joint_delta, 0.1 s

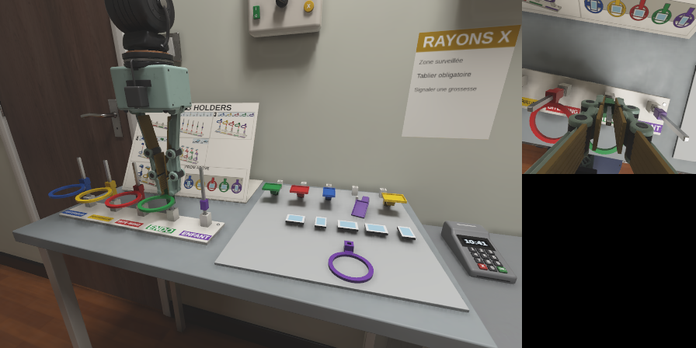R joints 5 23 135 1 21 -10, 550 -42 100, 2 0 -100, 7 -100 0, 15. Torso joints 50. Camera 135 -400 284, 90 30 -31, 31 -95 -1

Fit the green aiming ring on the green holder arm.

R500501500500499500517
